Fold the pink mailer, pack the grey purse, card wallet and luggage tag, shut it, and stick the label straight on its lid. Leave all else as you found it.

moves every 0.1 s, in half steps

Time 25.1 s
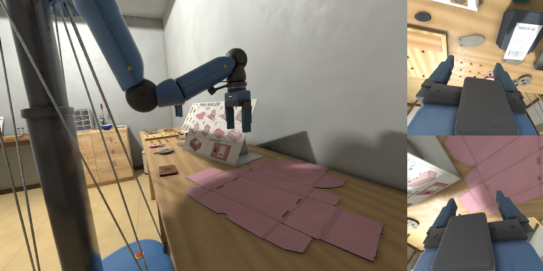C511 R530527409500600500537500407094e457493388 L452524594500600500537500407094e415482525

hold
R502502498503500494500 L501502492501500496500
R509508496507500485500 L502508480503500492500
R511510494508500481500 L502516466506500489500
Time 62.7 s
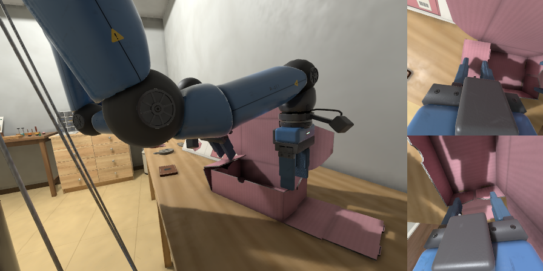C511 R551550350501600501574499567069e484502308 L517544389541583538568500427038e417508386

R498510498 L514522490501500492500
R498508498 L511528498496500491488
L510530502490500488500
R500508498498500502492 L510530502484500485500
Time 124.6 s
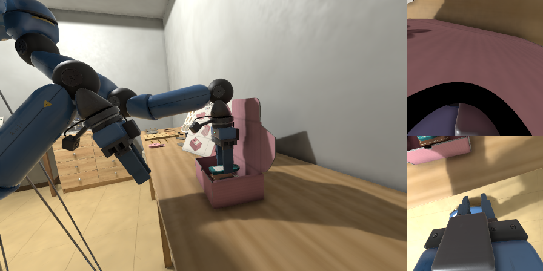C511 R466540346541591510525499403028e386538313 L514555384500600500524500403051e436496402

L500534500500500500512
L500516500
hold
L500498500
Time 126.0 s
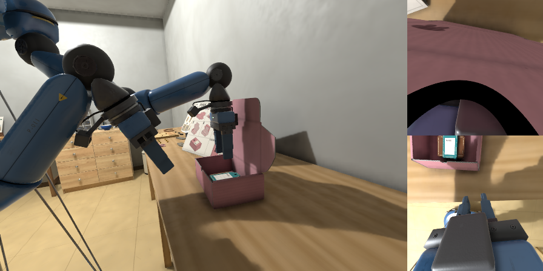C511 R480534346541587526551501414028e399537316 L514541386502600499520498402059e435497403

R557472502504464491500 L491468535492530488496
R557472502504466491500 L488474541492532486493
R557472500503466492500 L488476541492534486500
R557472500501466492500 L490474541492534486496
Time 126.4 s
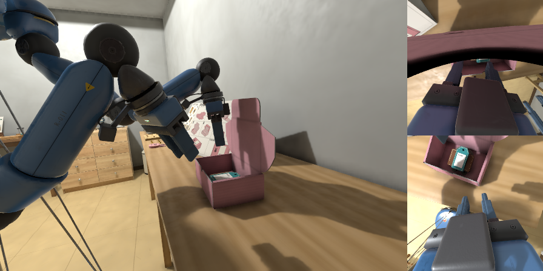C511 R491529346539584538570500428031e413534317 L512535393510599492498492400053e431505409

R557472500502464490500 L490474541492532486500
R553474500502466488500 L489476539492530486500
R543478498500474490500 L490480531494526489500
R533484500499480494503 L494484523496520491497
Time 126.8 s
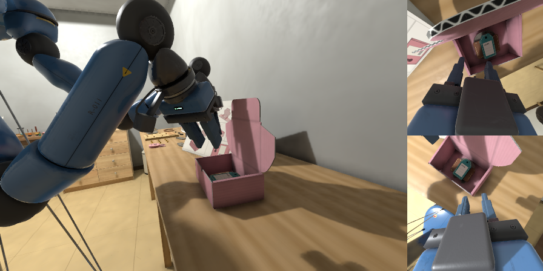C511 R504523346533581549587494451031e426530315 L510529402518597482471488405049e428509416

R527486499501482496500 L494488519496516491500
R527488499501484496500 L494486519496516491500
R528490501501484496500 L494486519496516491500
R528492501501482496500 L494486519498516491496
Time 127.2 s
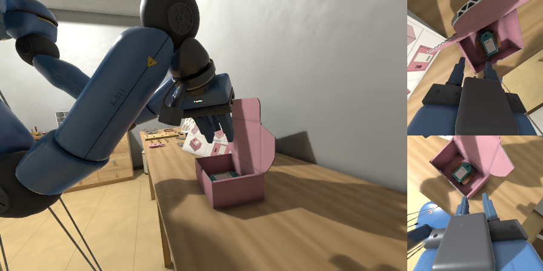C511 R510520346528580553593492463034e433526314 L508526407523594476458487410046e426511419

R527494499499482496500 L494488519498518491500
R527494499499484496500 L494488519496518491500
R528494501501484496500 L494488519496516491500
R530498502500482498500 L494486519498516491497
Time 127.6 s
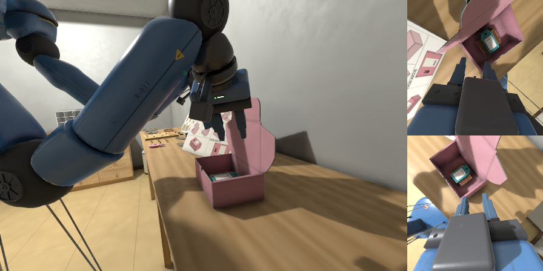C511 R517519346523579556596489476034e440522313 L507524411526592470446488417042e425512423

R530500502498482498500 L495486517498516491500
R532500502498482498500 L496488520496518491496
R542504502500476502500 L500488524496524489500
R555508502501468504500 L502486531494530487500
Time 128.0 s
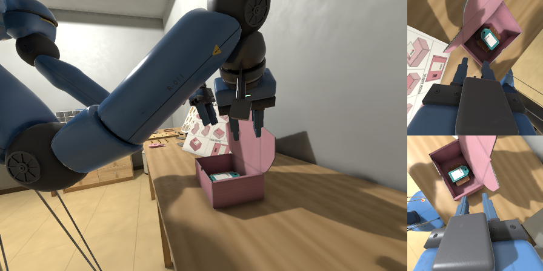C511 R525520346513580559599489492034e449515313 L506521416527589464433491426035e424512427

R560512503502466502500 L508488532492532488500
R560514503502466502500 L515494531492534490500
R555512502502470502500 L523500529492534490500
R544510502500476500500 L529506528492532488500
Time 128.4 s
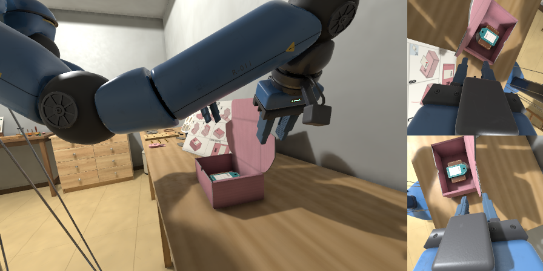C511 R538523347495579562598492518034e463498312 L510520423524584452416493446035e427507434

R524506500500486502500 L532510524492532488500
L536512523492532486500
L537512521494532487500
R500498500500500500500 L531512518494528489500
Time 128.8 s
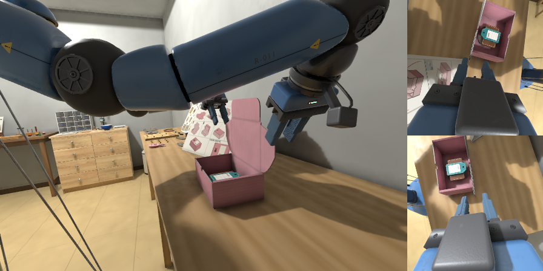C511 R541523347491579561597493524034e467491313 L518522428518579442405499469035e434497440

L519506510498516491500
hold
hold
hold
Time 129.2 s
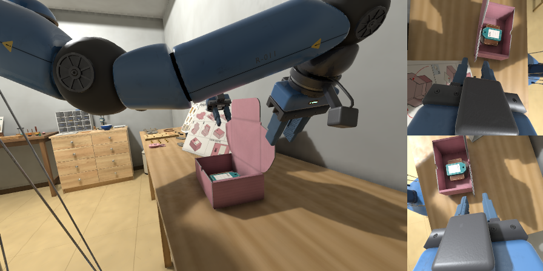C511 R541523347490578561597493524034e468491313 L520523429516578439403502476035e436493441

hold
hold
hold
R498510510499500506500 L503516492498498502497
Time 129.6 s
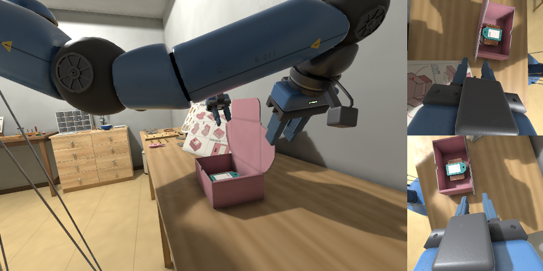C511 R541523347490578561597493524034e468491313 L520523429517578440403502476035e436493441

R495518517500500510496 L505532483497498504489
R496524524500500510500 L506538477
R495526526499500506490 L507532475
R494526523 L503518484
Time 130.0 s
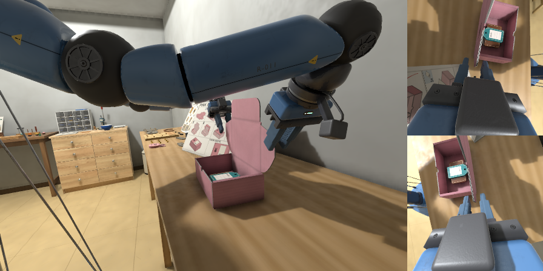C511 R540528352485578561597500524024e469488315 L522531424516577439403500475024e436494439

R495522517 L501504496
R496512509500500500500
hold
hold
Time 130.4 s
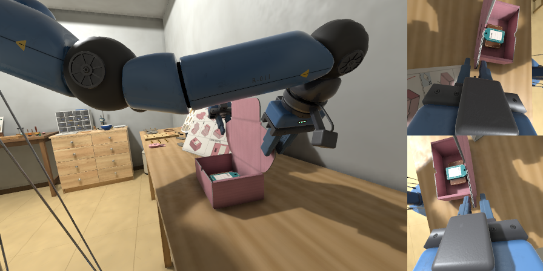C511 R539532355485578561597500524024e468489316 L522531424516578439403500475024e436494439

R500498500500500500476 L500500498500500502476
hold
hold
hold
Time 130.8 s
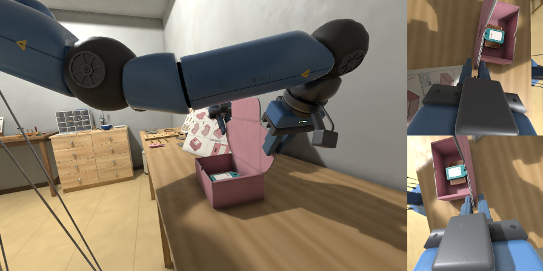C511 R539532355485578561597500524010e468489316 L522532424515578439403499475011e436494439

hold
hold
hold
hold
R494500499500516500500 L494500499500484500500
